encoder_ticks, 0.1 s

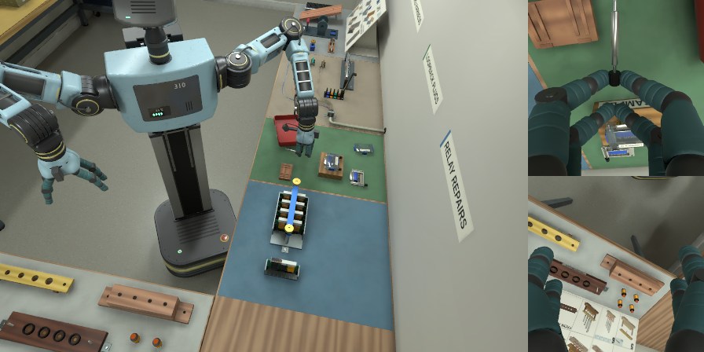R joints -5 123 24 119 -53 87 127, 362 -290 333, 1 0 -100, 0 100 0, 112, tips 19 -66 131, 19 66 131, -19 66 131, -19 -66 131. L joints 78 125 -104 136 -109 66 156, 227 462 77, 7 8 -99, -78 63 0, 5, tips 18 9 131, 19 -12 132, -19 -7 130, -19 5 130. Torso joints 742. Base. Camera 1002 -37 1051, -57 24 -78, 34 94 4
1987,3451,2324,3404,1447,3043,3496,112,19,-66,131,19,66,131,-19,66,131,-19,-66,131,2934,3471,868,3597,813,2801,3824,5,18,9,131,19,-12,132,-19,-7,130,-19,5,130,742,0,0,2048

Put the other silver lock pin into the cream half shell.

1977,3453,2323,3394,1444,3041,3488,112,19,-66,131,19,66,131,-19,66,131,-19,-66,131,2936,3461,870,3597,811,2806,3834,0,19,3,129,19,-3,128,-19,-2,128,-19,-1,127,742,-19,15,2027
